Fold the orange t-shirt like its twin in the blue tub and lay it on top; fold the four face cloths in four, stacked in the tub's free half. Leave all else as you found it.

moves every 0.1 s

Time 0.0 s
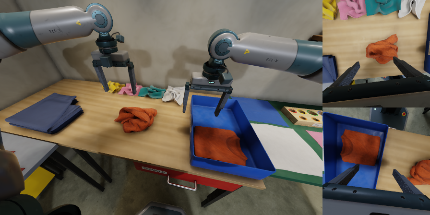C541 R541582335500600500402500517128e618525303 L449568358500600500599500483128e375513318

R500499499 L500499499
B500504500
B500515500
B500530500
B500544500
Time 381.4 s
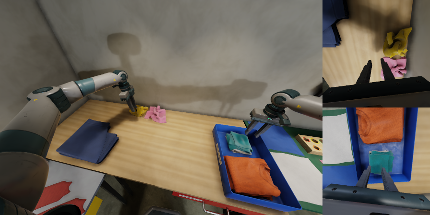C541 R632634343500600501409499541040e655552261 L447636402517598497517500598034e386564334

hold
hold
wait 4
R493497501500505501500 L500500500501500501500
R484495504500510501497 L502502500501501501500
R470491508500514501500 L505504502501501502500
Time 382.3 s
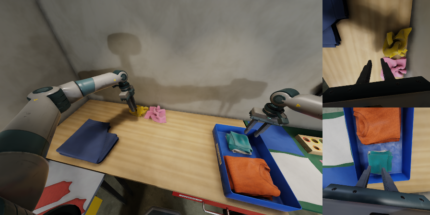C541 R630634343499600501411499546037e655551262 L447636402517599497518500598034e386564334

R458488512500515501500 L507507503501502502500
R447486516500515502500 L508510504502502502500
R440486517500516502497e480493537 L509511504502502502497
R439488518500516502500e478492538 L510511504502501502500
R440490517500516502500 L510511504502501502500
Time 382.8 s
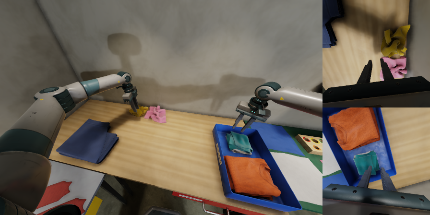C541 R610629349498600501423498564034e649549273 L451639404514599499520498598031e390565336

R445493517500515502500 L510511504501501502500
R450497516500514503500 L510510503501502502500
R454501516500513503500 L511509503501502502500
R456503516501513503500 L510509503501502502500
R457505516501512503500 L511509503502502501500
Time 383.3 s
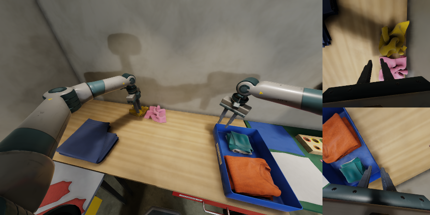C541 R590628357495600502437496577034e641548285 L455643406511599500522498597031e395566338

R457505516501513502500 L511509503502502501500
R458507516501513502500 L510509503502502501500
R458508516501513502500e474504528 L510509502501502502500
R458509516501513503500 L510509502501502502500
R459509517501513503500 L510509502501502502500
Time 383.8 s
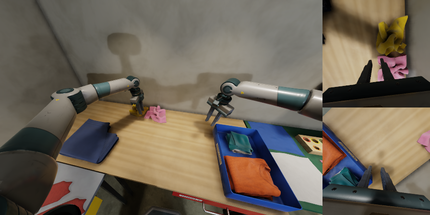C541 R574632364493600503452493587034e632551295 L459648407509600501525497597031e400569340

R459510517501513503500 L508510502501502501500
R458510517501512503500 L508510502501502501500
R457510518501511502500 L506510502501502501500
R455510519501510502500 L505509501
R455512519501509502500 L505509501502501502500
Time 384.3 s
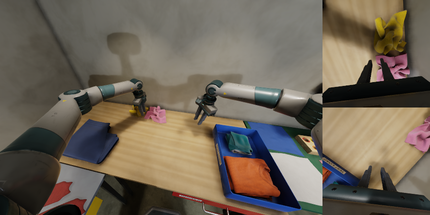C541 R557637371490599505467492594034e621555305 L462653408508600502528496596031e404571341

R454513520501508502500 L504509501
R455515520501507502500 L504509501502501502500
R455515521501507502500e459512523 L504510501
R456516520501507502500e458512522 L503511501501501501500e511508503
R457515520501508502500 L502513501501501501500
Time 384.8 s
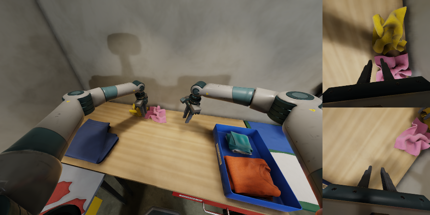C541 R539642380488599507478491597034e606558315 L464656409506600504529495596031e407572341

R456515521501507502500 L502517501
R456517520 L502523500
R460516518500504501500 L502525500
R467513515 L501523500
R479507510 L501515499
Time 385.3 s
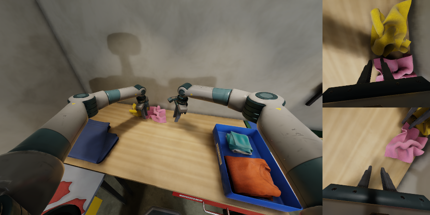C541 R523649388487599507485491598034e589563321 L464665410505600504530495595031e410577341

R490503504501501500500
hold
hold
hold
hold
R500499499 L501500498499500500500
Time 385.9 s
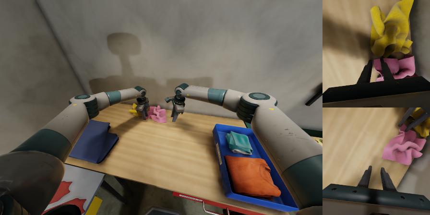C541 R520650389487599508486490599034e585564322 L464667410505600505529494595031e410578341

R501499499
hold
hold
L502501499500500500491
L502501501500500500482
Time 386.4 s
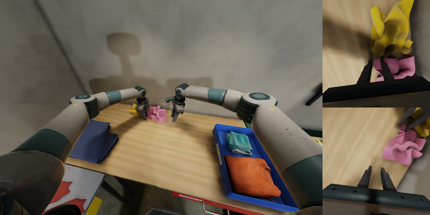C541 R521650390487599508486490598034e586564322 L464667410505600504529494595030e411578341

L502501502
L502501502499500500492
L502501502500500500492
L501501502500500500495
L501501501500500500495
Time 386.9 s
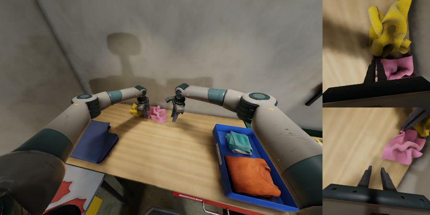C541 R521650390487599508486490598034e585564323 L465667411505600504529494595006e412578342

L500502500
hold
L500501499
hold
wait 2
R494502502500500499500 L500499499499500497500
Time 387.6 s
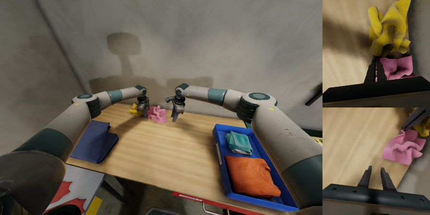C541 R520650390487599508486490598034e585564323 L465666412505600504529495595005e413578342

R488505505500500498500 L500497498498499493500
R479509509499500497500 L499494498497499490500
R474511511 L497491497497499488500
R473513511500501496500 L496488496497498487500
R476515511500501496500 L496486494497498486490
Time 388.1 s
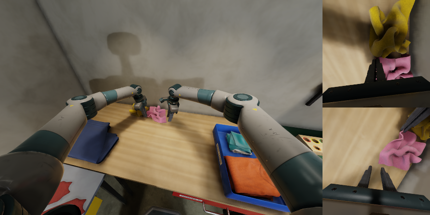C541 R512654393491599507486492599034e574567324 L465664411519598500527495596003e408578340

R480517509500500495500 L497486493496497485500
R484519508500500496500 L499488493497498485500
R489522506500500497500 L499491495497498488500
R494523504 L499493496498498491500
R497523502500500499500
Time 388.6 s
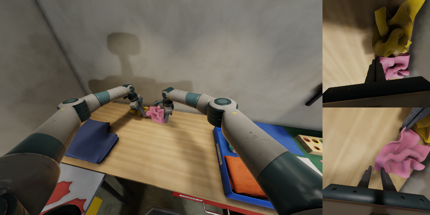C541 R507663397495600506486494599034e558572325 L464660409535594497523494597003e401580337

R499519500 L501497497499498496500
R499512499500500500500
L500498498
R501501499500500500497
R501499498500500500496
